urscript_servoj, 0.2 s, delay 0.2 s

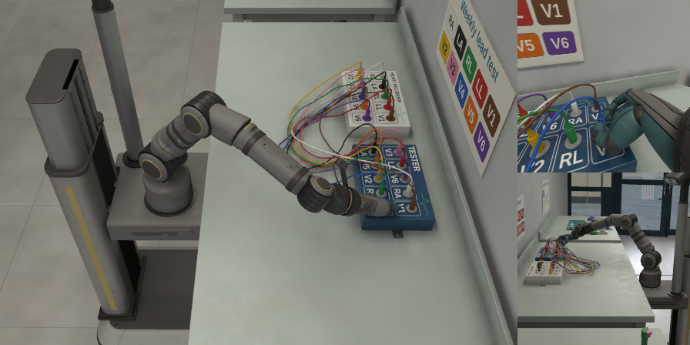R joints 29 28 -6 82 74 43 -29, 618 -187 914, 46 62 -63, 83 -56 6, 2, tips 16 28 91, 15 49 92, 6 38 53. Torso joints 358. Base. Camera 331 -1053 1917, -1 69 -72, 100 1 -1
servoj([0.5019, 0.4936, -0.1122, 1.4380, 1.2867, 0.7422, -0.5118])
rq_move(248)
set_thumb([0.016, 0.028, 0.091])
set_index([0.015, 0.049, 0.092])
set_middle([0.006, 0.038, 0.053])
set_torso([0.358])
set_base([0.000, 0.000, 0.0000])

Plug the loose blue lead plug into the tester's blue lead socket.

servoj([0.4757, 0.5002, -0.1452, 1.4449, 1.3150, 0.7479, -0.5297])
rq_move(255)
set_thumb([0.017, 0.034, 0.088])
set_index([0.016, 0.043, 0.088])
